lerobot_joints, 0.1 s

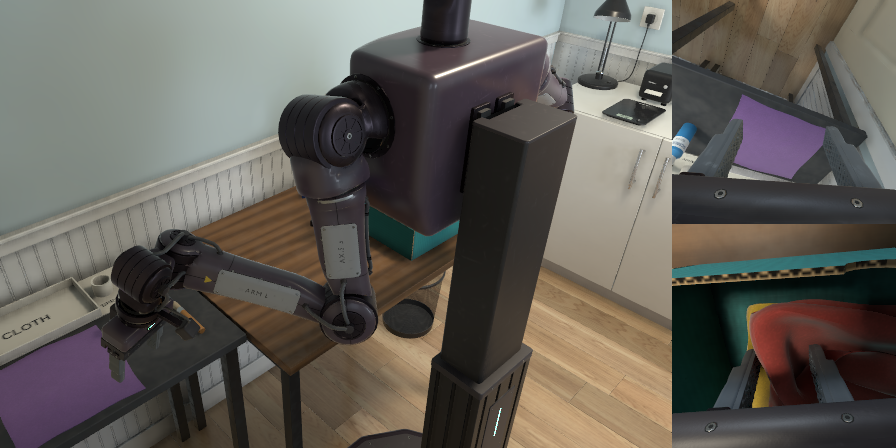R joints 7 62 -36 83 -53 -33 84, 377 -457 803, 8 -15 -99, 1 99 -15, 44. L joints -13 -3 49 124 64 -107 -88, 235 501 990, 27 10 -96, -35 94 -1, 72. Torso joints 870. Base. Camera -505 721 1720, 62 -56 -55, -67 -74 0
{"right_j1.pos": 6.9, "right_j2.pos": 61.7, "right_j3.pos": -36.1, "right_j4.pos": 82.5, "right_j5.pos": -52.7, "right_j6.pos": -32.7, "right_j7.pos": 83.7, "right_grip.pos": 40, "left_j1.pos": -12.9, "left_j2.pos": -3.5, "left_j3.pos": 48.8, "left_j4.pos": 124.3, "left_j5.pos": 63.9, "left_j6.pos": -107.2, "left_j7.pos": -87.5, "left_grip.pos": 65, "t1.pos": 870.3, "forward.pos": 0.0, "left.pos": 0.0, "turn_left.pos": 0.0}

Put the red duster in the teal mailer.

{"right_j1.pos": 6.9, "right_j2.pos": 61.7, "right_j3.pos": -36.0, "right_j4.pos": 82.5, "right_j5.pos": -52.7, "right_j6.pos": -32.7, "right_j7.pos": 83.7, "right_grip.pos": 5, "left_j1.pos": -12.9, "left_j2.pos": -3.5, "left_j3.pos": 48.8, "left_j4.pos": 124.3, "left_j5.pos": 63.9, "left_j6.pos": -107.2, "left_j7.pos": -87.5, "left_grip.pos": 65, "t1.pos": 870.3, "forward.pos": 0.2, "left.pos": 0.0, "turn_left.pos": 0.0}
